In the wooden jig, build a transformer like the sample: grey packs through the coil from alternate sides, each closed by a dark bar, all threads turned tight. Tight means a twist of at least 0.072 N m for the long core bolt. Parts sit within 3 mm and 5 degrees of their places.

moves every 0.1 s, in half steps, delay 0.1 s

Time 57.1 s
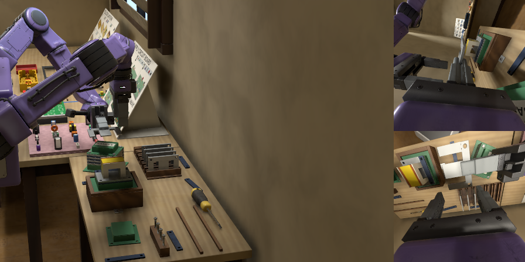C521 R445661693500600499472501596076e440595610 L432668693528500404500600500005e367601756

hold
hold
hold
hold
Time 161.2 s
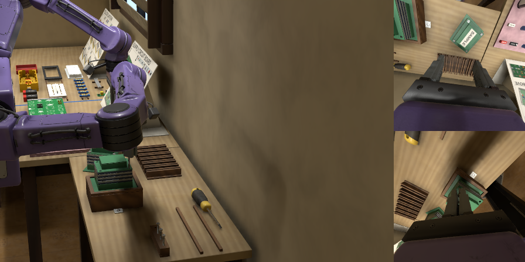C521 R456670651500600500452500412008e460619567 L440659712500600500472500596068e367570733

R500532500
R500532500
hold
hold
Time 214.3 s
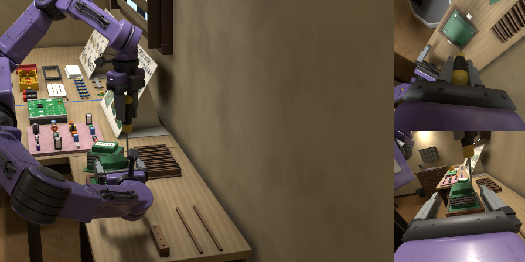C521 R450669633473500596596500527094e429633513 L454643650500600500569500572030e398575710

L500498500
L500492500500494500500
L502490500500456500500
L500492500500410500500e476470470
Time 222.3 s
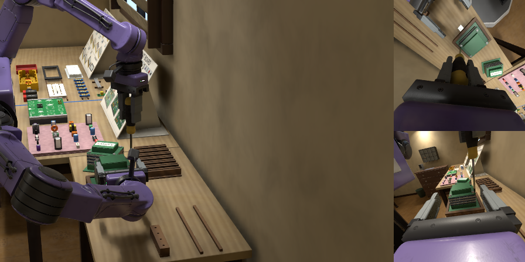C521 R450669633472500596596500528094e429633513 L457645651500600500424500566033e386563689

L496500498500574500500e519512540
L496500498500598500500
L494500497500614500500
L494500497500620502500e529526559
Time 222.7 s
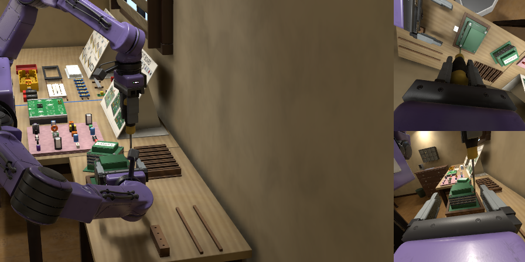C521 R450669633473500596596500527094e429633513 L456645651500600500469500595033e390565696

L492500497500620502500
L492500499500620502500
L492500501498620502500e529536555
L492498501498614502500e530538551
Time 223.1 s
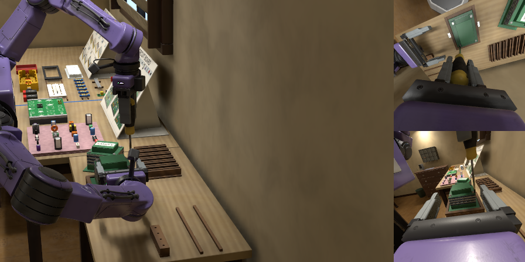C521 R450669633473500596596500527094e429633513 L455645650500600500541500591033e394570706

L496498504500578502500e521528536
L498500502500540502500
hold
L498500500
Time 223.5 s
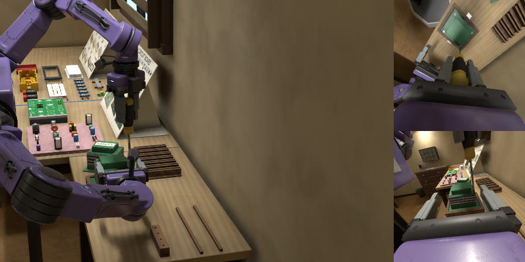C521 R450669633473500596596500527094e429633513 L455645651500600500570500572033e397574710

hold
hold
hold
L498502500500524500500
L498502502502552500500
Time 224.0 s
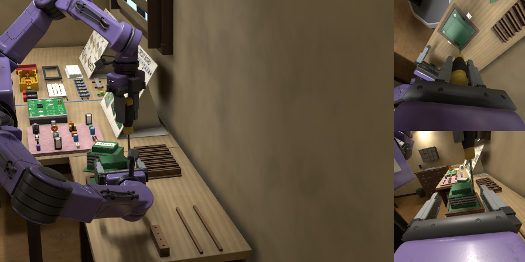C521 R450669633473500596596500527094e429633513 L454645651500600499570501571033e397574711

L496502502500590500500
L496502504500618500500e529548539
L496504506500634500500
L497504508500640500500
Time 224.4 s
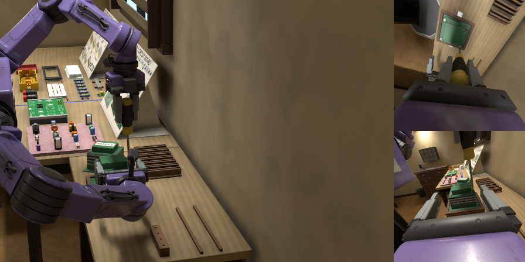C521 R450669633473500596596500527094e429633513 L454645651500600500594500533033e400578714

L499502508500642502500e533564535
L501502508500644502500e534568529
L503502508500642500500e532568525
L503502506500642500500e529564519
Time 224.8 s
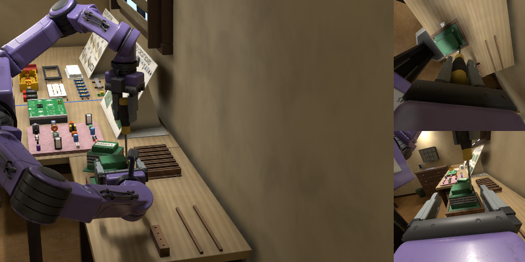C521 R450669633473500596596500527094e429633513 L454645652500600500581500441033e407592722

L504502504500642500500
L506502504500642500500e527566508
L506502503500642500500
L506502503500642500500e524568500
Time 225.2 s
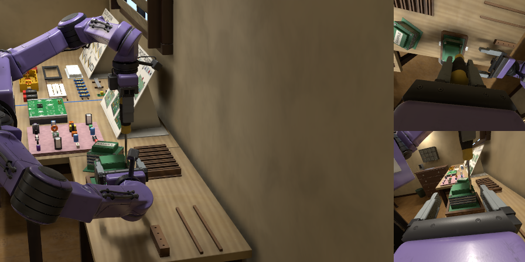C521 R450669633473500596596500527094e429633513 L454645653500600500507500400033e411603724

L506502503500642498500
L506502503502636498500
L506502503502594498500e515538489
L506502504504548498500
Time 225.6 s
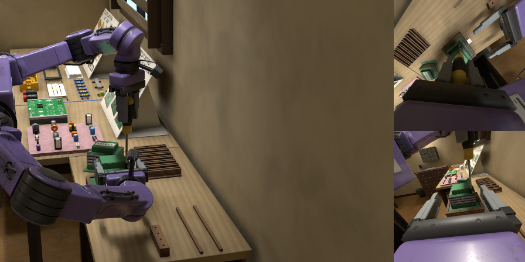C521 R450669633473500596596500527094e429633513 L455645652499600498437498422033e414612723

hold
hold
hold
L504492504
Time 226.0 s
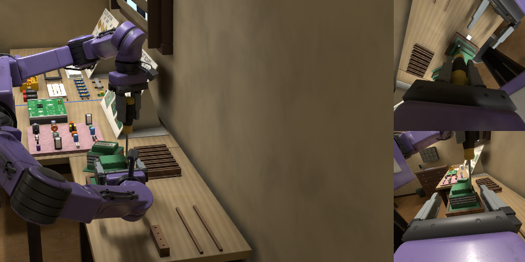C521 R450669633473500596596500527094e429633513 L455645652498600498422497437033e415614723

L504486504504492496500
L503484506504450496500
L501490508504402496500e483450507
L497494506504368498500e477438508
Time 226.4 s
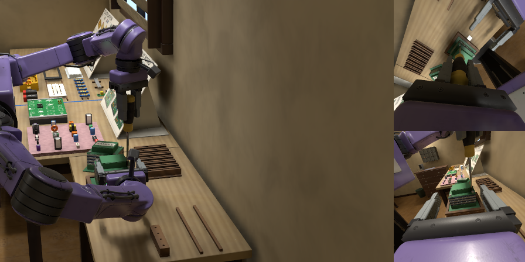C521 R450669633472500596596500528094e429633513 L456643653499600499440499420033e414609723

L494496501502356498500
L494498497500354500500e474434500
L494498497500352500500
L494498497500352500500e473438490
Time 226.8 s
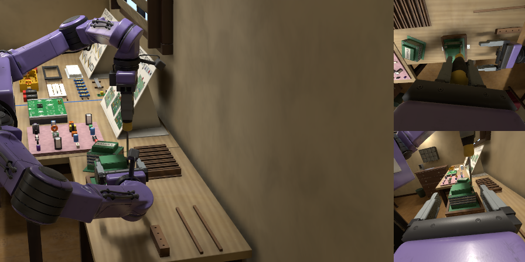C521 R450669633472500596596500528094e430633513 L455643653500600500513500401033e410601723

L494498496500354500500
L497498494500354500500
L499498494500354500500e470438473
L501498494500354500500
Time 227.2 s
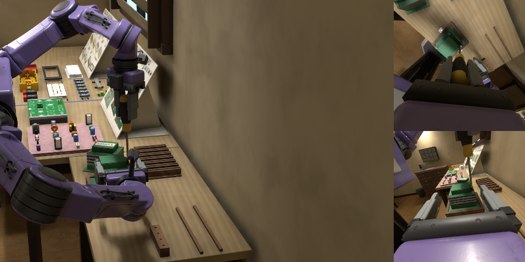C521 R450669633472500596596500528094e429633513 L454643652500600500591500458033e404586720

L501498494500354500500
L502498496500354500500e467444459
L503498494500354500500
L504498496500354500500e468452453
